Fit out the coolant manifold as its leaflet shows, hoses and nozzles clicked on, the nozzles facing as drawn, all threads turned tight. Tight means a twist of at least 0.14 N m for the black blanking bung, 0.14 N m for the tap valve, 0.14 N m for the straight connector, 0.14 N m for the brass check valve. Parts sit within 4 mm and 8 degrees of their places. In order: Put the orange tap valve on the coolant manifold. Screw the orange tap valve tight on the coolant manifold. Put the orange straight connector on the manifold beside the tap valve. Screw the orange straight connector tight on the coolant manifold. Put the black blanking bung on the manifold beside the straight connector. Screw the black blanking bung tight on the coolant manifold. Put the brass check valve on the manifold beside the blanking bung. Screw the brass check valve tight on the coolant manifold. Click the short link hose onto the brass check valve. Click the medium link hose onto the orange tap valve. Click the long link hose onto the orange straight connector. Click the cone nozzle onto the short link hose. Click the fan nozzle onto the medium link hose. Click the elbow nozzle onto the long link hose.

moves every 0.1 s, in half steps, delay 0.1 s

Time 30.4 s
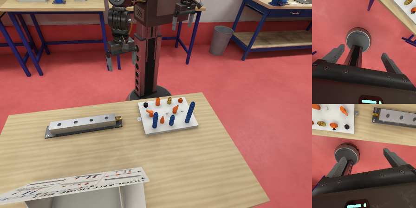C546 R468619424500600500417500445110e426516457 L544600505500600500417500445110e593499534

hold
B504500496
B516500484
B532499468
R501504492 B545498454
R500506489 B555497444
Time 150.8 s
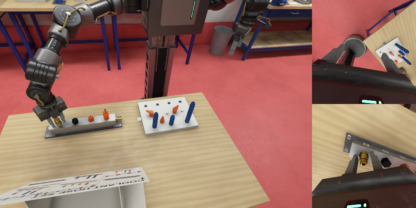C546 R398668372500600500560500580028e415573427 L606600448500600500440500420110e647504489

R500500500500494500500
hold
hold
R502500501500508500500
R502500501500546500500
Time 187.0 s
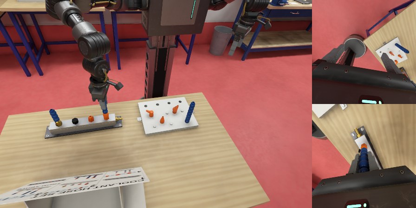C546 R450648385500600500499500400023e415555428 L606600448500600500440500420110e647504489

R500524500
R500530500
R500530500
hold
hold
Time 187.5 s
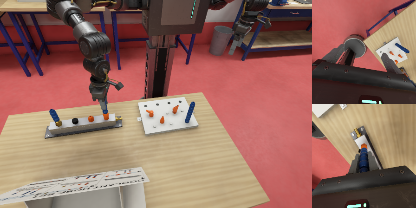C546 R451648385499600499499499400023e415555427 L606600449500600499439499420110e647504489

R500520500
R500510500
R500502500
R500496500
R502494501
hold
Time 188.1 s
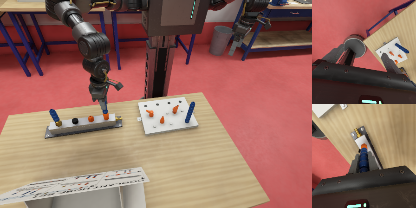C546 R450648385500600500499500400023e414555428 L606600448500600500440500420110e647504489

R503494499
hold
hold
R502494501500500500519
hold
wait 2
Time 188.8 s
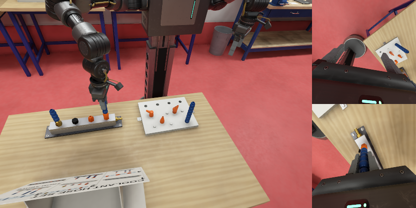C546 R451647385500600500499500400037e415555428 L606600448500600500440500420110e647504489

hold
R498502499
hold
hold
hold
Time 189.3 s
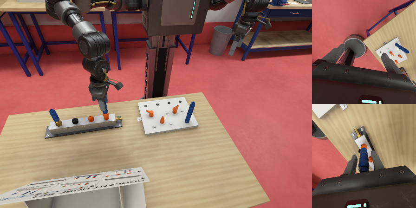C546 R451647385500600500499500400042e415555428 L606600448500600500440500420110e647504489

R501476503
R500450500
R500420500e497456512
R502404501e503440512
R516404503e511436509
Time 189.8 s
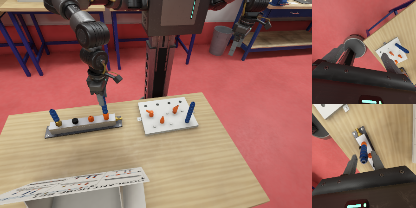C546 R451633385500600500499500400042e414547430 L606600448500600500440500420110e647504489

R534418502e524442500
R564450505e543448487
R587480506e557462475
R606500508e568478465
R613508507e573492460
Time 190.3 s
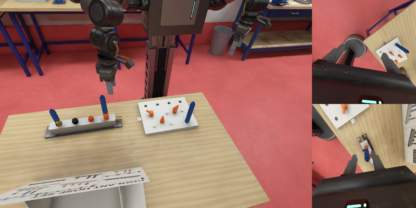C546 R464622386500600500499500400042e421537428 L606600448500600500440500420110e647504489

R615512508e577498460
R617512509e583500463
R614512510e587500467
R614510510
R614510510
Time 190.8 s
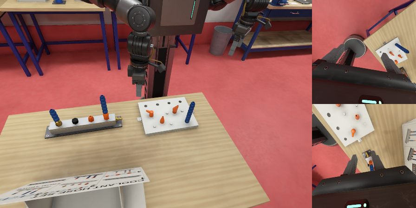C546 R496625388500600500498500400042e446535417 L606600448500600500440500420110e647504489

R614510510
R612512509
R613512507e604506488
R615510508
R615510508
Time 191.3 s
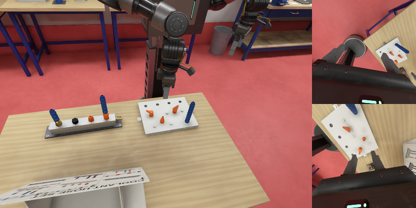C546 R525628390500600501499501400042e472537413 L606600448500600500440500420110e647504489

R614512510
R610512508
R601512509
R584518507
R555526505
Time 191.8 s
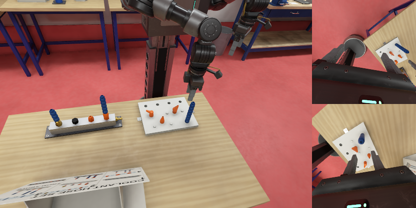C546 R551631392500600501499501400042e497543415 L606600448500600500440500420110e647504489

R528532502
R507524499
hold
hold
hold
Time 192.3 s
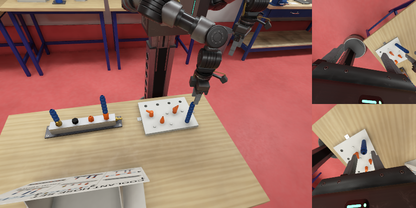C546 R555636392500600500499500400042e501546415 L606600448500600500440500420110e647504489

hold
R502518501e504506500
R500540500e505520498
R499558502e504532495
R500564500
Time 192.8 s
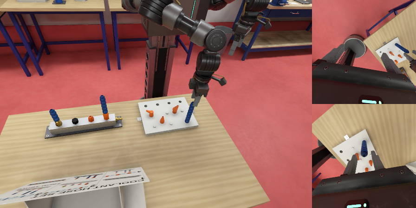C546 R555642392500600500499500400042e502550415 L606600448500600500440500420110e647504489

R500566500
R500562500
R500548500
R499534502
R499518502
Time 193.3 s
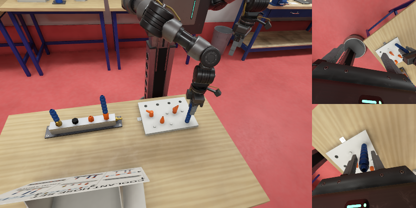C546 R555655392500600501499501400042e504558414 L606600448500600500440500420110e647504489

hold
hold
R500498500500500500460
R500498500500500500460
R500500500500500500460
R500500500500500500472
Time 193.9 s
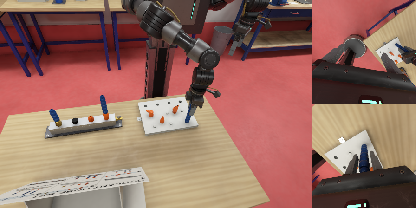C546 R555657392500600500499500400023e504560414 L606600448500600500440500420110e647504489

hold
hold
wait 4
R500476500
R498450499
R486422498
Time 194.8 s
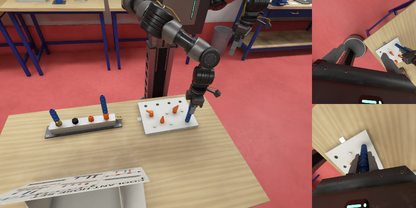C546 R555652392500600500499500400023e503557414 L606600448500600500440500420110e647504489

R468412499
R441418495e435434493
R414436492e410442490
R395452490e397452491
R391460488
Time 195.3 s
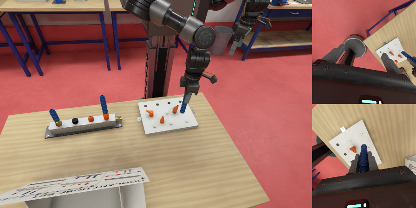C546 R542636391500600500499500400023e491545413 L606600448500600500440500420110e647504489

R389460489
R390460490
R390460490
R390462490
R389462489e404474523
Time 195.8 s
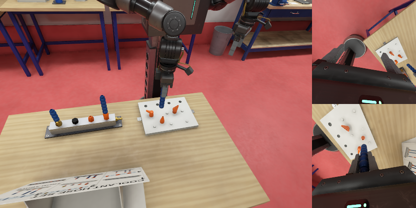C546 R512625388500600500499500400023e459536414 L606600448500600500440500420110e648504489

R389460489e408472529
R389460489e411474532
R392460491
R393462489
R393462489e427484540
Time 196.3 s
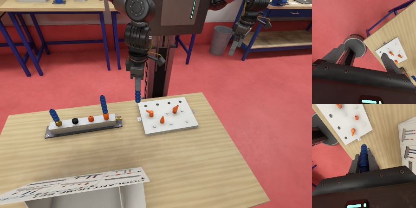C546 R487616386500600500499500400023e441531420 L606600448500600500440500420110e648504489

R391460488e436470545
R391460488e442470546
R390460490e446480541
R390462490e450490539
R389470489e457496533
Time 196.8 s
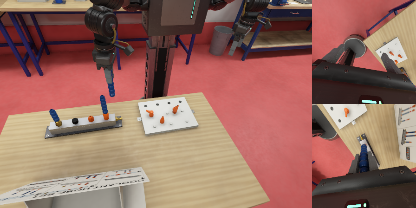C546 R457605383501600500499500400023e422526433 L606600448500600500440500420110e647504489

R391484488e458504529
R401514490e463518518
R418546492e466530511
R446582493e470552499
R469602495
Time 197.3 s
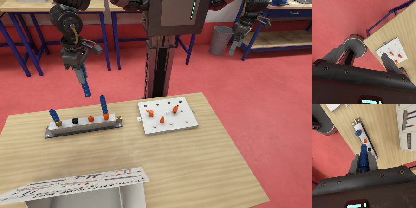C546 R435609381500600501499501400023e415529437 L606600448500600500440500420110e647504489

R488610497
R498602499
R501580503e486554492
R501556503e486546496
R500528500498500499500e492528499
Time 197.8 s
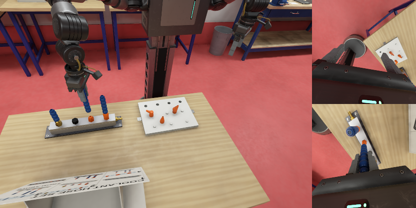C546 R433633381500600501499501400023e411543434 L606600448500600500440500420110e647504489

hold
hold
hold
hold
R500516500
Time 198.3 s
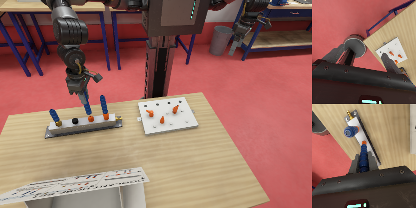C546 R433636381500600500499500400023e410547434 L606600448500600500440500420110e647504489

R501530498
R500536500
R502528501
R502524501e497524497
R500516500
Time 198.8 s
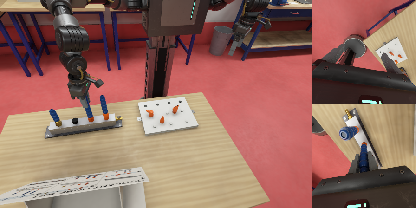C546 R433643380500600500499500400023e410551432 L606600448500600500440500420110e647504489

R499510502
R500504500
hold
hold
R500510500
R500518500
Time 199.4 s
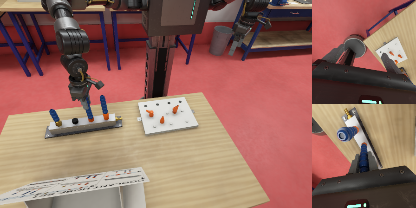C546 R433644381500600500499500400023e410552432 L606600448500600500440500420110e647504489

R500524500
R500530500
R498532499
hold
hold
R500520500
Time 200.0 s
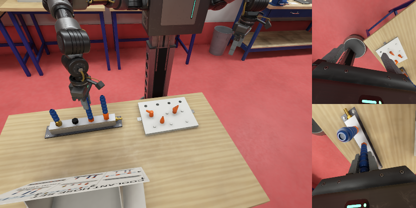C546 R433644381499600499498499400023e410553432 L606600449500600499439499420110e647504489

R500510500
R500502500
R500496500
R502494501
hold
